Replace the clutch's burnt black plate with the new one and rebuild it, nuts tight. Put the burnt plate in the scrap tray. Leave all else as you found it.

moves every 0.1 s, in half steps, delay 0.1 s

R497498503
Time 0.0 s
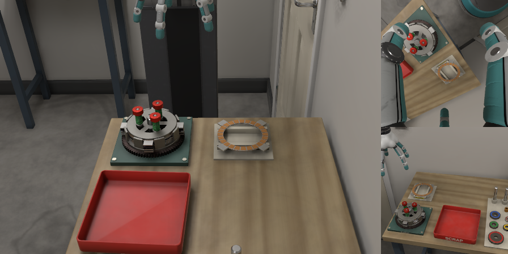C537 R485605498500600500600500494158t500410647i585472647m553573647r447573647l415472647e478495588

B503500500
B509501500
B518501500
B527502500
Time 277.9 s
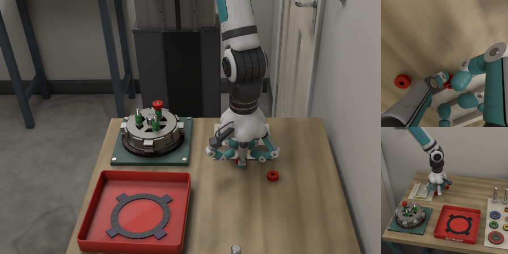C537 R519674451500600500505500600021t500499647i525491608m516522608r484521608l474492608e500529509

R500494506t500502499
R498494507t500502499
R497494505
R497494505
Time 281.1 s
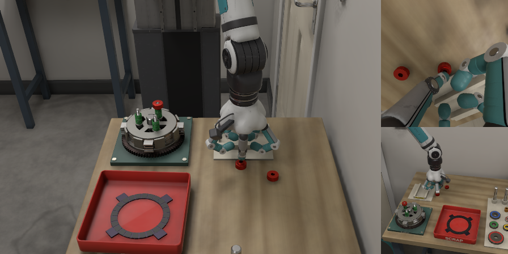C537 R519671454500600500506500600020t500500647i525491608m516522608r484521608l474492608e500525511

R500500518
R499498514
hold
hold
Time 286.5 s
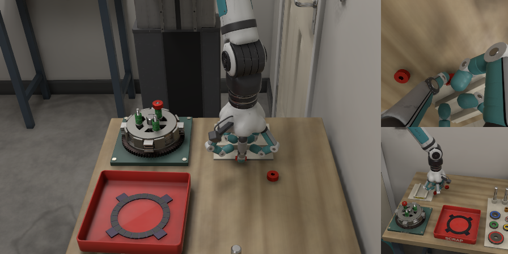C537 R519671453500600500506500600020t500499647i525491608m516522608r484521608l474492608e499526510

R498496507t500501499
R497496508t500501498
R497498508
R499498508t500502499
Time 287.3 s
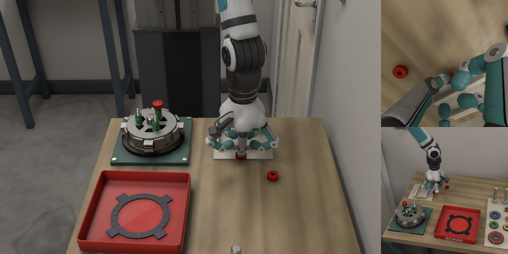C537 R519670454500600500505500600021t500503645i525491608m516522608r484521608l474492608e499524511

Rt500498501
hold
Rt500498501
Rt500498501
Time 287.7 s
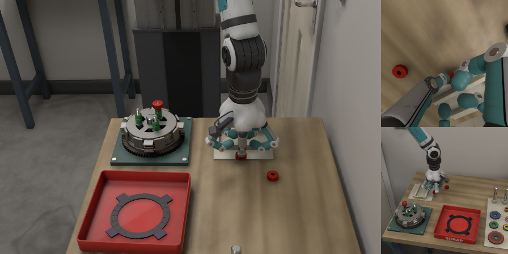C537 R519670454500600500505500600020t500501646i525491608m516522608r484521608l474492608e499524511

hold
Rt500499501
hold
hold
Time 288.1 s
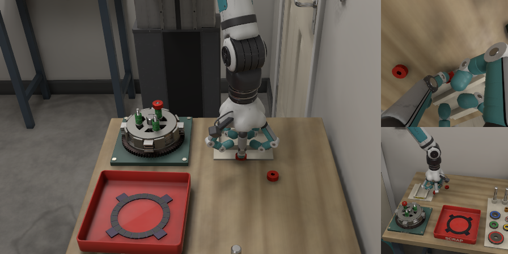C537 R519670454500600500505500600020t500499647i525491608m516522608r484521608l474492608e499524511

Rt500501500
R497500505
R498500507t500502499
R498500507
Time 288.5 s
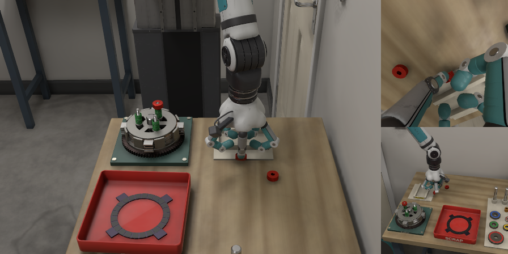C537 R519670455500600500505500600020t500499647i525491608m516522608r484521608l474492608e499524511

R498500510
R498500510
R498500510
R498502510
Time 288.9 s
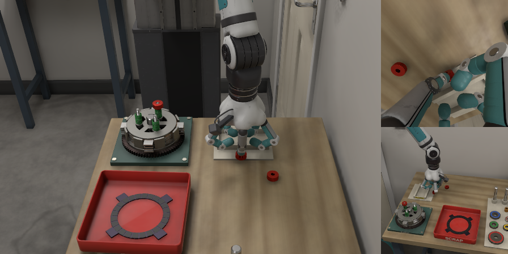C537 R519669456500600500505500600020t500501646i525491608m516522608r484521608l474492608e499523512

R498502510
R498500510t500497501
R498500510
R498502510t500498501
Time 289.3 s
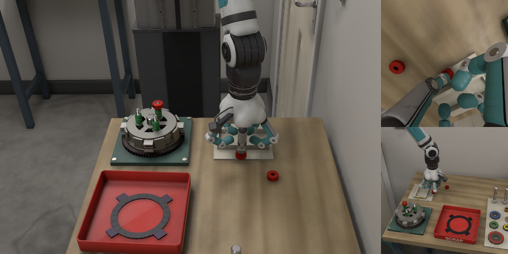C537 R519669457500600500505500600020t500501646i525491608m516522608r484521608l474492608e500522513

R498500510
R498500510t500499501
R498502510t500499501
R498502510
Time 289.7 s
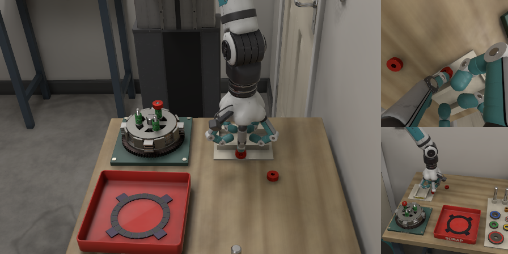C537 R519669459500600500505500600020t500500647i525491608m516522608r484521608l474492608e500522513

R498502507
hold
hold
R497500503
R497496503t500501500
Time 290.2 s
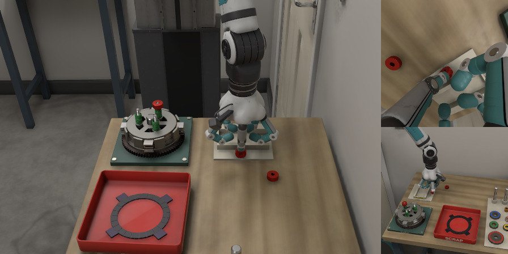C537 R519669459500600500505500600020t500499647i525491608m516522608r484521608l474492608e500521513

R499494501t500501500
R500492503
R498492507t500500499
R498496510
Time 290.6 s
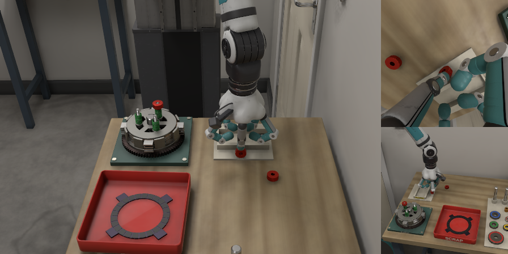C537 R519668459500600500505500600020t500500647i525491608m516522608r484521608l474492608e500521514

R499498511
R498500510
R500502506
R500504503
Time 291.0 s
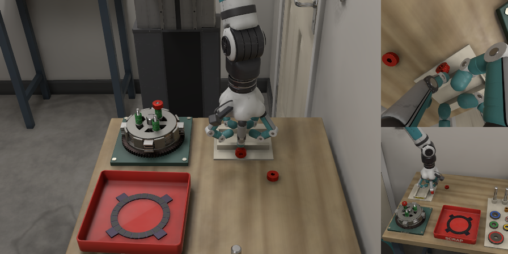C537 R519668461500600500506500600020t500500646i525491608m516522608r484521608l474492608e500520514

R499504501
R499504501
R497502500t500500501
R497500497
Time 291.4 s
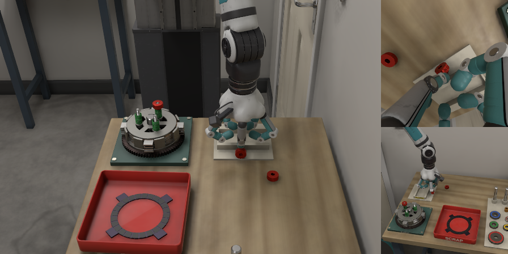C537 R519669461500600500505500600020t500501646i525491608m516522608r484521608l474492608e500521514

R497498497t500499501
R497498497
R497498497
R497498497
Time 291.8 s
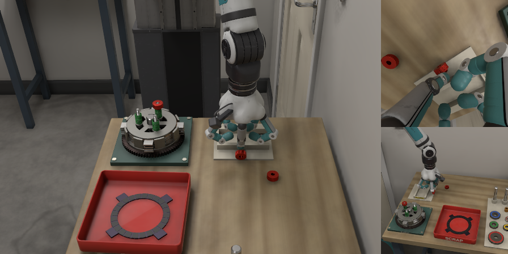C537 R519669460500600500505500600020t500500647i525491608m516522608r484521608l474492608e500521513

R497498497
R499498499
hold
hold
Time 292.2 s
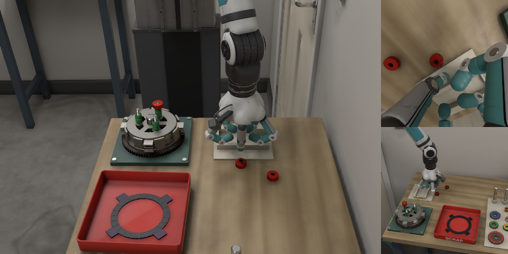C537 R519669459500600500505500600020t500500647i525491608m516522608r484521608l474492608e500522513

R500496503
R498492504
R497490503
R497490500
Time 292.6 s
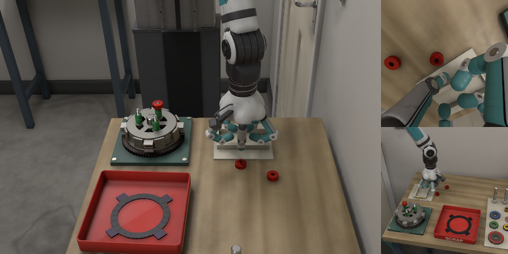C537 R519668460500600500505500600020t500500647i525491608m516522608r484521608l474492608e500521514

R499492493
R498496486
R497500481
R497502481
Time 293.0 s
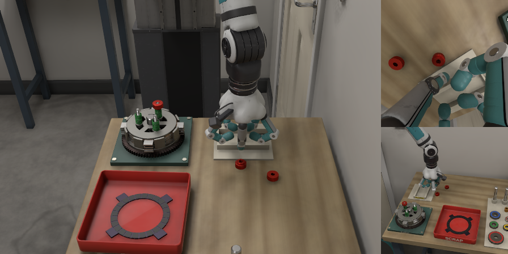C537 R519667457500600500505500600020t500500647i525491608m516522608r484521608l474492608e499522513

R498500489
hold
hold
R497500487499500499500
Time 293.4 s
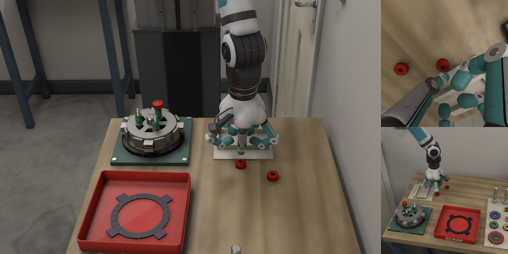C537 R519668455500600500506500600020t500500647i525491608m516522608r484521608l474492608e499523512

R496504471
R495510464
R496516466
R497522479
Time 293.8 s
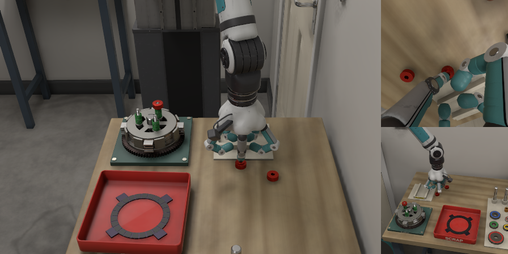C537 R518670448500600500506500600020t500500647i525491608m516522608r484521608l474492608e498528509

R498526494
R498524504
R498516510
R499506514
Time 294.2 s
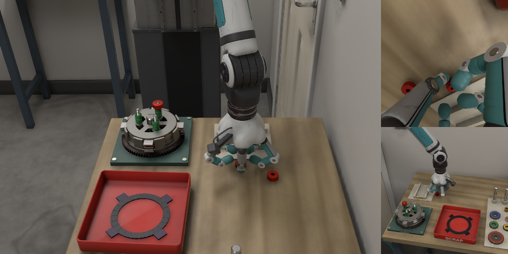C537 R518675447500600500506500600020t500500647i525491608m516522608r484521608l474492608e499532507

R499500514
R499500514
R499500514
R499496514
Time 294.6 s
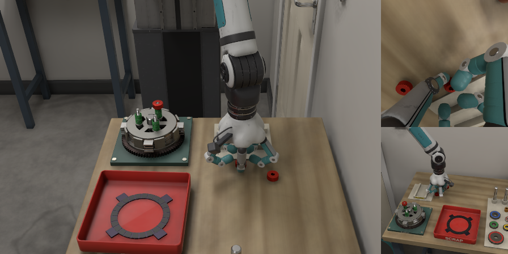C537 R518676449500600500506500600020t500500647i525491608m516522608r484521608l474492608e499531507

R498494510
R500492506
R498492504t500501499
R498492504
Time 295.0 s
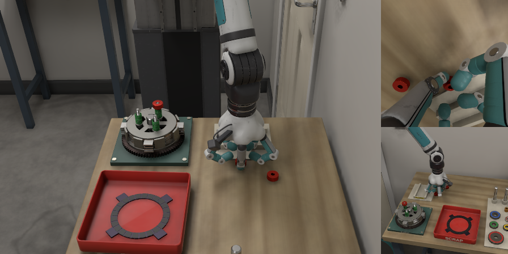C537 R518675450500600500506500600020t500499647i525491608m516522608r484521608l474492608e499530508

R498492504
R500492506
R500492506t500502499
R498494504
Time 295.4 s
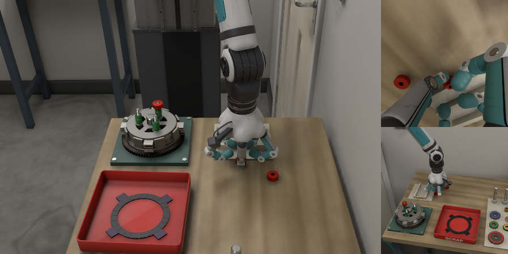C537 R518674451500600500506500600020t500499647i525491608m516522608r484521608l474492608e499528509

R497494505
R497494505
R500494506
R500494506t500502499
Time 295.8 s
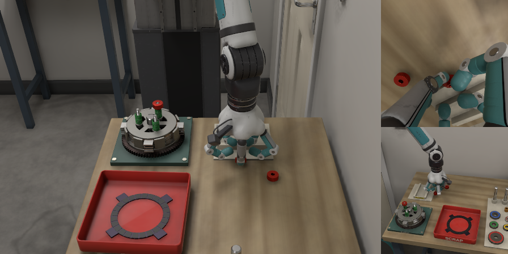C537 R518673452500600500506500600020t500499647i525491608m516522608r484521608l474492608e499527509

R498494507
R498494507
R498494507t500502499
R498496507
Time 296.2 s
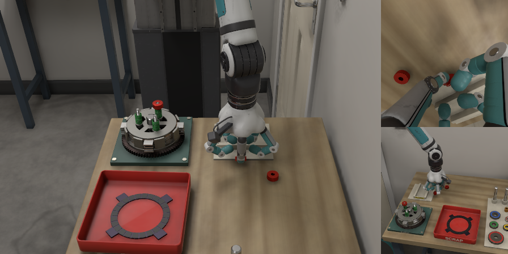C537 R518672452500600500506500600020t500500647i525491608m516522608r484521608l474492608e499526510

R498496507t500502499
R498496507
R499496508
hold
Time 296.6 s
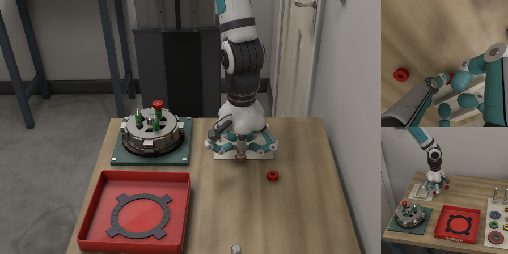C537 R518671453500600500506500600020t500500646i525491608m516522608r484521608l474492608e499525511

R498498507
R498498510
R498498510
R499498508
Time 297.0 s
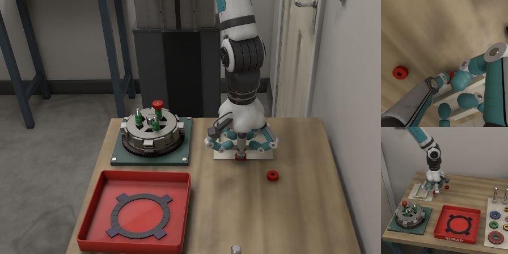C537 R518670454500600500506500600020t500501646i525491608m516522608r484521608l474492608e499524511

R499500508
R498500510t500499501
R498500510t500498501
R497500508
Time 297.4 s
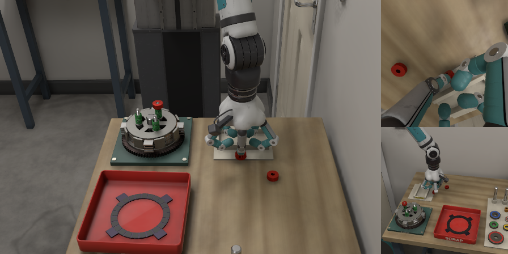C537 R519669456500600500506500600022t500503645i525491608m516522608r484521608l474492608e499523512

R498502507t500496502
R499500508
R498500510t500496502
R498502510
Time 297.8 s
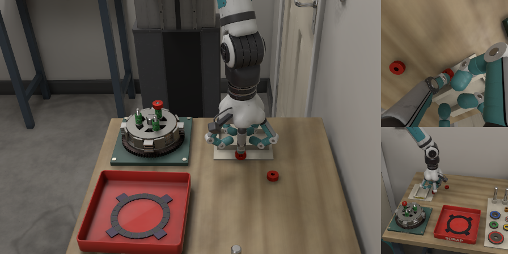C537 R519669457500600500506500600020t500501646i525491608m516522608r484521608l474492608e499523512

R498502510
hold
R498502507t500499501
R498504507
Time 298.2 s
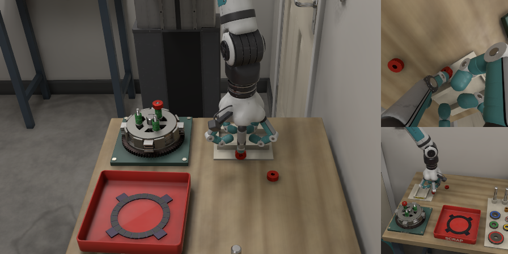C537 R519669458500600500506500600021t500499647i525491608m516522608r484521608l474492608e499522513

Rt500500501
Rt500500501
R497504505t500499500
Rt500501499
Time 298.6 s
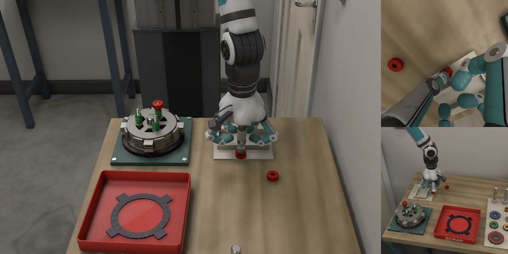C537 R519669458500600500506500600020t500500647i525491608m516522608r484521608l474492608e499522513

R497500503t500502498
Rt500498501
R497494500t500497501
R497492500
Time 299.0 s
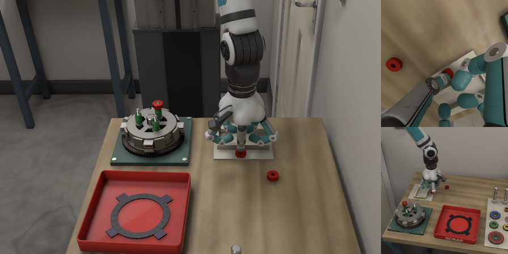C537 R519669458500600500506500600021t500502646i525491608m516522608r484521608l474492608e499522513

R499492501
R499492501t500501500
R499494496
R498498489
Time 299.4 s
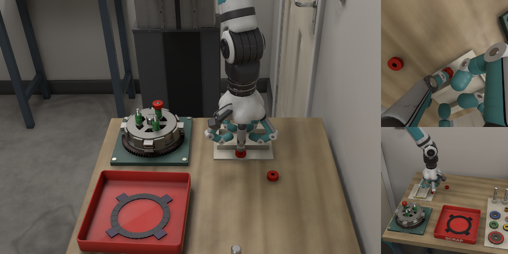C537 R519667458500600500506500600020t500499647i525491608m516522608r484521608l474492608e499521513

R498502486
R498508489
R499512493
R499514499
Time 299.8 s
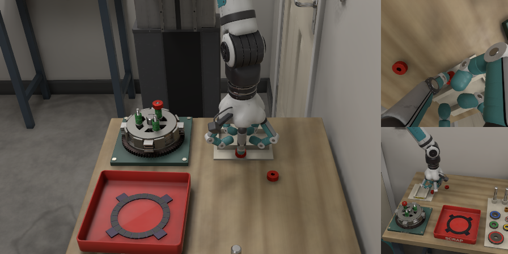C537 R519669455500600500505500600020t500500647i525491608m516522608r484521608l474492608e499524511

R499510501
R498506504
R500500506
R499498508
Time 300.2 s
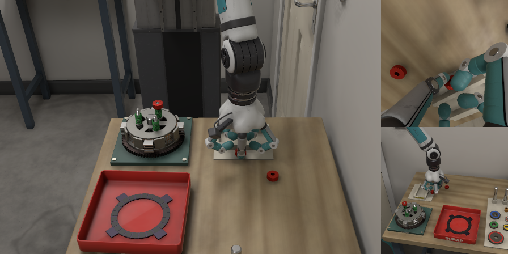C537 R519671455500600500506500600020t500500647i525491608m516522608r484521608l474492608e500525511

R498496510
R498494510
R499494511
R499494511
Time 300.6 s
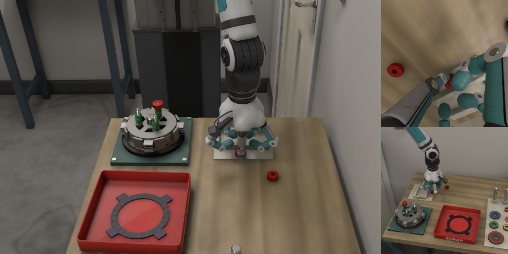C537 R519671456500600500506500600020t500500647i525491608m516522608r484521608l474492608e500524511

R499496511
R498496510
R497496511
R498498513
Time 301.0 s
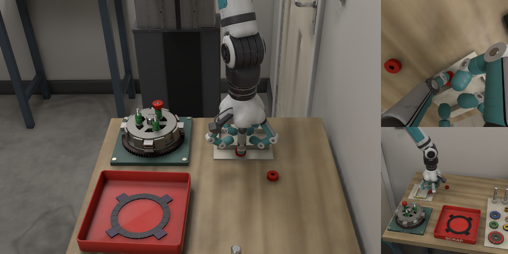C537 R519670458500600500506500600020t500500647i525491608m516522608r484521608l474492608e500523512

R499498511
R499498508
hold
hold
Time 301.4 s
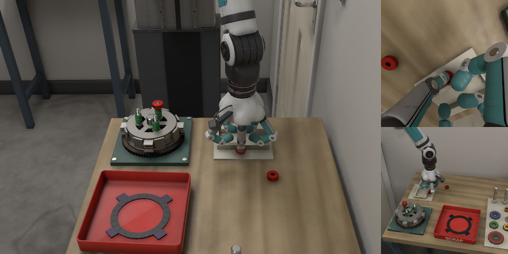C537 R519670461500600500506500600020t500500647i525491608m516522608r484521608l474492608e500522513

hold
R498490504
R498484504
R499484508
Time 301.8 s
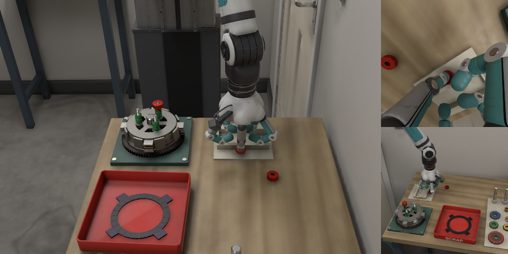C537 R519670461500600500506500600020t500500647i525491608m516522608r484521608l474492608e500521513

R499488514
R499492517
R500496518
R499500520
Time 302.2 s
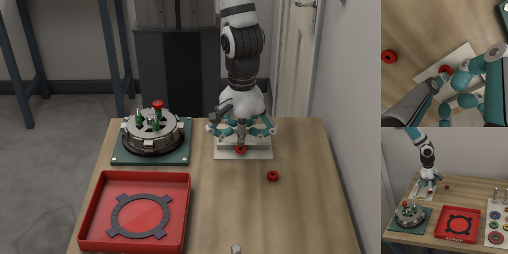C537 R519667464500600500505500600020t500500647i525491608m516522608r484521608l474492608e500518516

R497502518
R499506514
R499506508
R498506504
